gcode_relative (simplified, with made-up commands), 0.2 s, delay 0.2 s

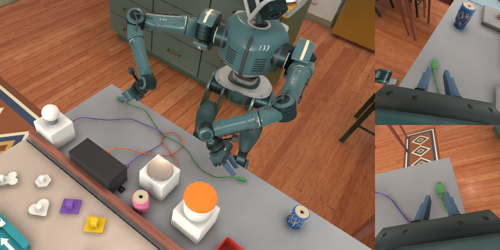R 359 -463 57, -13 -63 -77, -98 20 1, 33. L 509 132 60, 1 71 -70, 100 0 1, 30. Base. Camera 1310 150 1097, -65 -20 -73, -40 91 12

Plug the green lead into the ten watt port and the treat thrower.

T1 G91 G1 X-0.2 Y-0.6 Z-0.2
T2 G91 G1 X-0.4 Y0.4 Z-0.5 A0.1 B0.0 C0.5 S29.9
